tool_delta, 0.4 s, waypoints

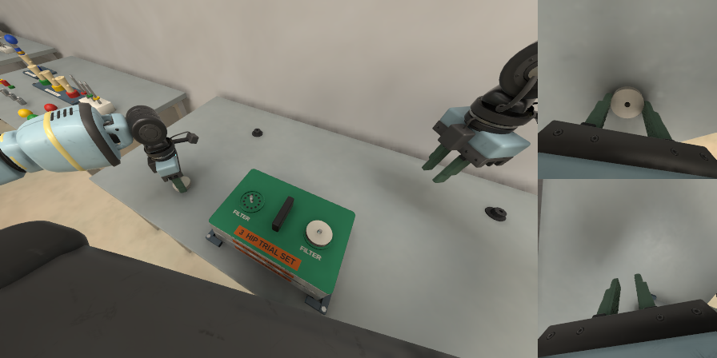R 364 294 260, 2 100 0, 10 0 -100, 26. L -280 450 353, 0 100 -1, 43 0 -90, 52. Base. Camera 1287, 0 78 63, 100 0 0

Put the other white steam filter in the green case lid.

R500500500500500500500 L509514374500500500498
